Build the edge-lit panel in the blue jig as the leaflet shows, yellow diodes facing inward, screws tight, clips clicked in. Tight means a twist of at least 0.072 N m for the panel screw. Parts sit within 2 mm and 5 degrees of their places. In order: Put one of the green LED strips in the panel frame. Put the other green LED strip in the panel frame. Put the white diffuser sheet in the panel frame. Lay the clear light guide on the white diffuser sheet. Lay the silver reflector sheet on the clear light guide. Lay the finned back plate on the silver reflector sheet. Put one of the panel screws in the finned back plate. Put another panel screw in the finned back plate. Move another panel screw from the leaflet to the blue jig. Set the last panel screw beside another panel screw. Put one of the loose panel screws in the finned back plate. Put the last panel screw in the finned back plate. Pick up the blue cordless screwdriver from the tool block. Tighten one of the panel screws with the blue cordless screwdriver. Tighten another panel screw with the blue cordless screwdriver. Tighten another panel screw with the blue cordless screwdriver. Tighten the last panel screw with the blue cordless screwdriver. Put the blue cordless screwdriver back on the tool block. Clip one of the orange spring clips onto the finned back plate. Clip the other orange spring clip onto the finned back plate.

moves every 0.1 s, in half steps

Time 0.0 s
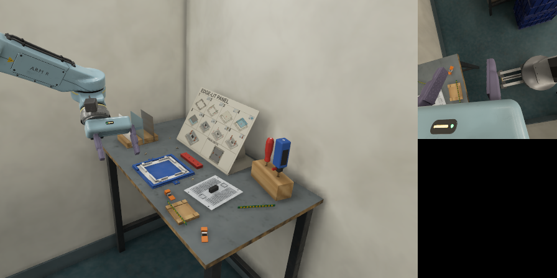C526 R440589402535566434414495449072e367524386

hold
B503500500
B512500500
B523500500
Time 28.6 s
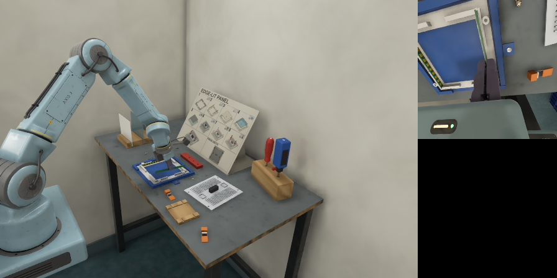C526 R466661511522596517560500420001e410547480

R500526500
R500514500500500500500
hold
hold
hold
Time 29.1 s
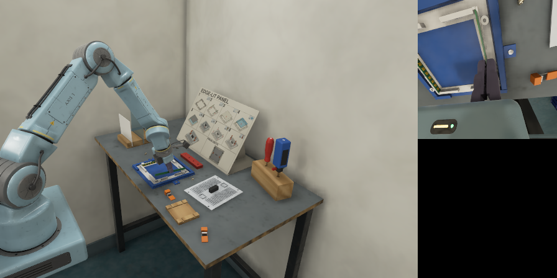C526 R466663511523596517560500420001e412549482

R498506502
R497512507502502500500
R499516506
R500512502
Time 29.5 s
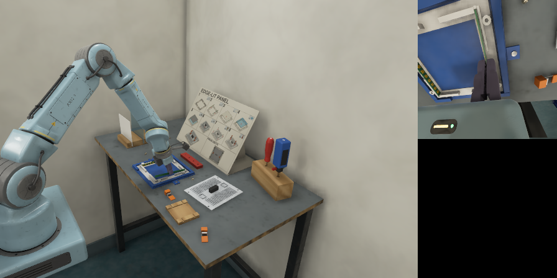C526 R465666512523596517559501419001e413550482

R502510502
R503508504
R502506502
R502504498502500498500
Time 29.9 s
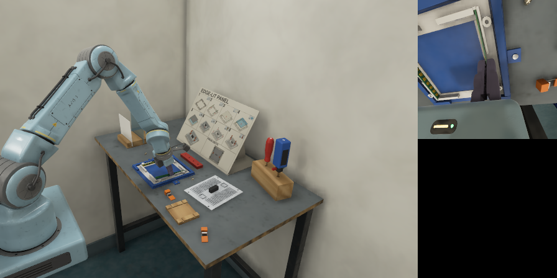C526 R466667512523596518559501419001e414551482

R502508498505500493500
R502508500509500490500
R498508500507500491500
R498506498505500493500
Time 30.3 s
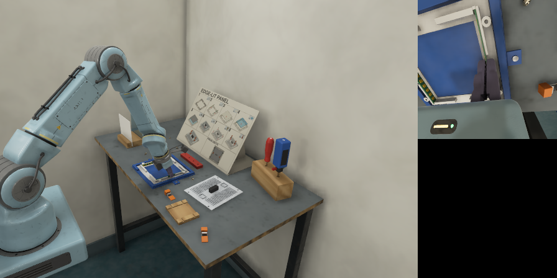C526 R466669512530593522559500419001e422550477

hold
hold
hold
R500502502500500500510
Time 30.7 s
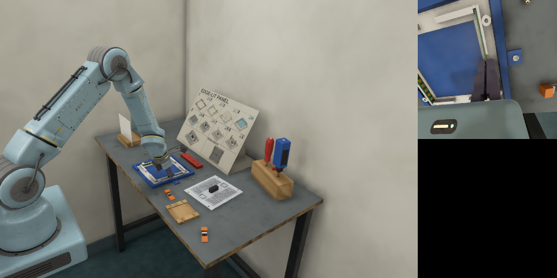C526 R466669512530593523559500419001e425549474

R500502502500500500507
hold
hold
R500496500
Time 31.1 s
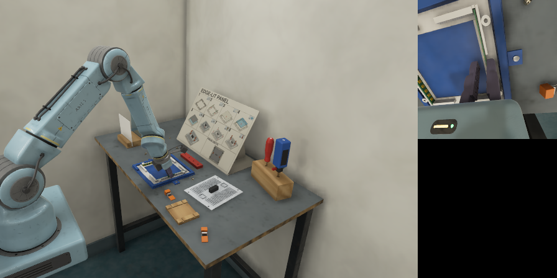C526 R466669512530593523559500419013e425550474

R500490498
R500482498
R500478498
R500480500
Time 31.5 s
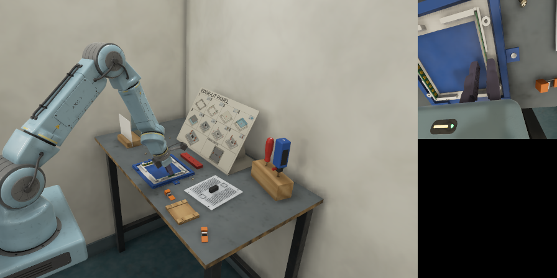C526 R466665512530593523559501419013e422547475

hold
hold
hold
hold
R498490500504500510513
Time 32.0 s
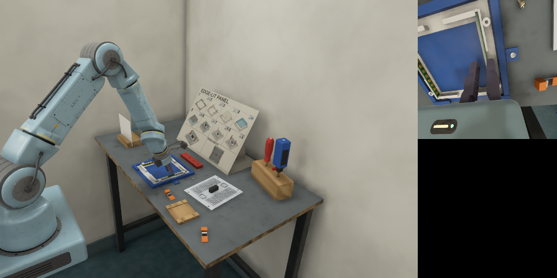C526 R466665512530593523559500419013e420547475

R494478503506500521500
R493468507511500529500e501482482
R486462515515500530500e517478467
R485454517519498529500e525476455
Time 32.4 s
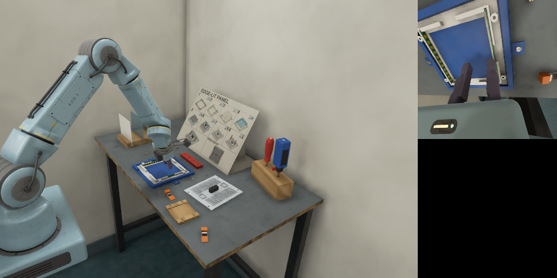C526 R464658513513595530557518420026e421543471

R474450527523494527500
R471450535526490520500
R469452542529486515500
R465458544532484509500
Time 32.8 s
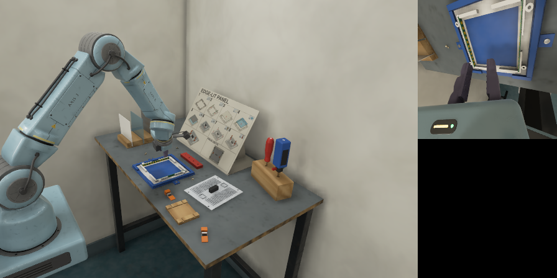C526 R458648520495588547558541430026e426538461

R465466544531482505500
R465474544531482501500
R465480544528482497500
R468486540525482494500
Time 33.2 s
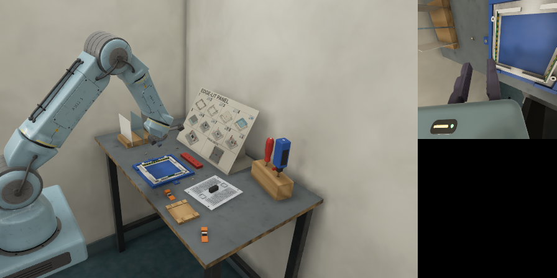C526 R450642530487576564566554449026e432539455

R470490538527480491500
R470494538527480491500
R470496540527480489500
R468498540526478487500
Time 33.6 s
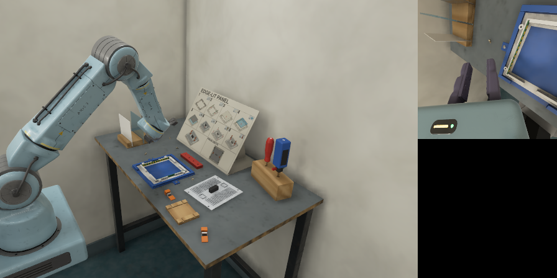C526 R443640538481564575576558470026e437542455

R470500538526478487500
R471504535526478485500
R471506535526478485500
R471508533526478485500
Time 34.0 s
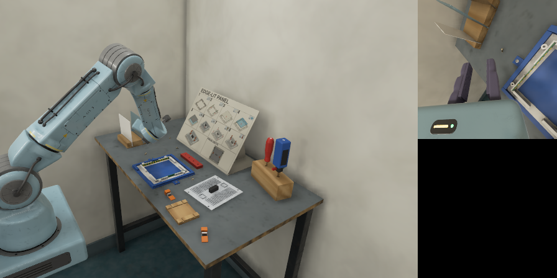C526 R437641546474551582585553494026e440548459

R473510533524478486500
R475510531524478486500
R475510531524476484500
R476512528524476484500
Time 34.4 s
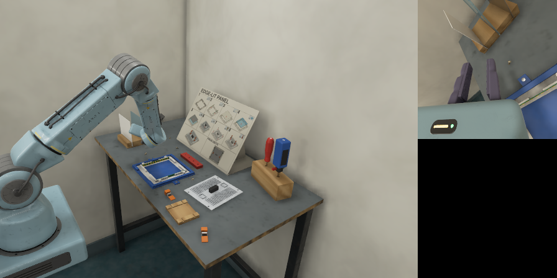C526 R431643553464539585589542518026e442556465

R478514528524476484500
R480514528524478484500
R480514528522478484500
R480514526521478482500
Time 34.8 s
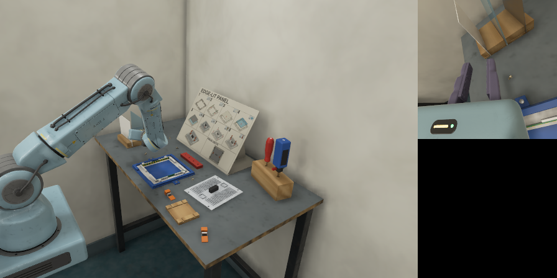C526 R426646559454529584588525540026e444564471

R484514525521478482500
R484514525521478482500
R486516523522478484500
R489512516518482487500
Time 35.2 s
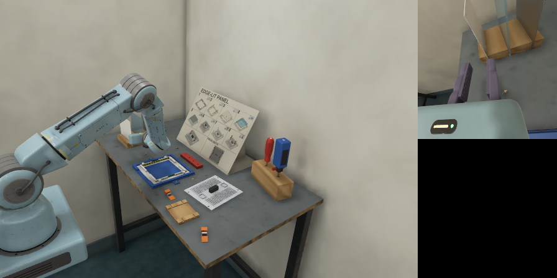C526 R423649564443523579582506557026e445573476

R494508511510488490500
R495502507505494495500
hold
hold
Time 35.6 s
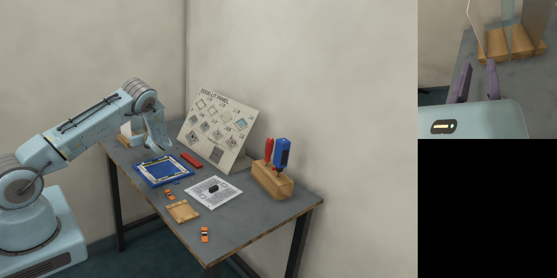C526 R422650566440521577579499562026e445575477

hold
R481510517502500498500
R461518535
R454518542502500498500
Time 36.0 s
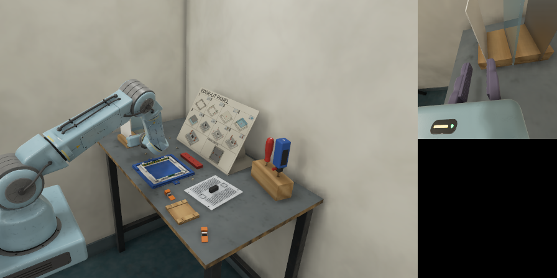C526 R416652571440521577579498562026e442577481

R461510535
R469506530
R474504527
R480500516
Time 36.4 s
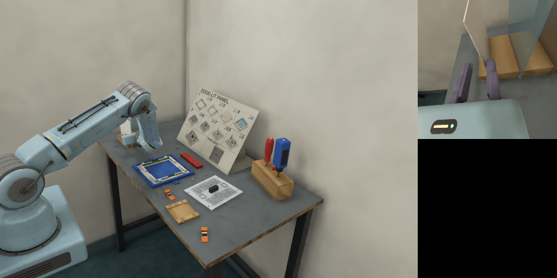C526 R410654577440521577579497562026e438580486

R487498504
hold
R498500500
hold
hold
